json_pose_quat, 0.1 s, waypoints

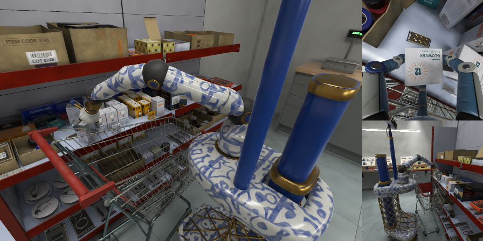R 687 366 886, 55 10 -83, 6 -99 -8, 68, tips 0 -45 147, 37 23 147, -32 18 146. Base. Camera -211 607 1413, 60 -62 -50, -70 -71 5
{"arm": {"position": [0.687, 0.366, 0.886], "rotation": [0.049, -0.955, -0.019, -0.291], "gripper": 0.068, "thumb": [0.000, -0.045, 0.147], "index": [0.037, 0.023, 0.147], "middle": [-0.032, 0.018, 0.146]}, "base": [0.000, 0.000, 0.000]}

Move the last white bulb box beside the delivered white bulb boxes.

{"arm": {"rotation": [0.051, -0.956, -0.022, -0.290], "gripper": 0.053, "thumb": [0.000, -0.033, 0.145], "index": [0.023, 0.012, 0.143], "middle": [-0.021, 0.012, 0.143]}}
